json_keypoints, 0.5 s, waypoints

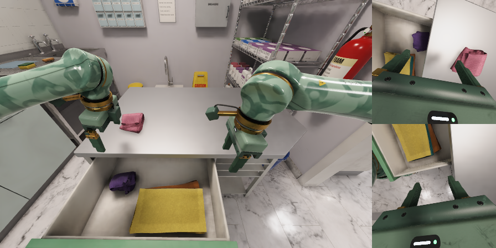R 441 -128 919, 1 11 -99, 100 0 1, 66. L 523 255 931, 8 20 -98, 100 0 8, 110. Base. Head 0 40. Camera 226 0 1221, 77 0 -64, 0 -100 0
{"right": {"points": [440.0, -140.4, 1037.9, 398.0, -127.4, 918.3, 483.7, -127.7, 918.9]}, "left": {"points": [513.5, 230.8, 1048.2, 588.1, 255.2, 936.7, 458.7, 255.5, 925.7]}, "base": [0.0, 0.0, 0.000], "head": [0.000, 0.697]}

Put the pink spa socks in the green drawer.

{"right": {"points": [440.2, -140.5, 1037.9, 398.1, -127.5, 918.4, 483.8, -127.8, 918.9]}, "left": {"points": [669.0, 232.8, 1038.1, 732.7, 258.0, 920.1, 602.8, 257.9, 921.4]}, "base": [0.2, -0.2, 0.000]}
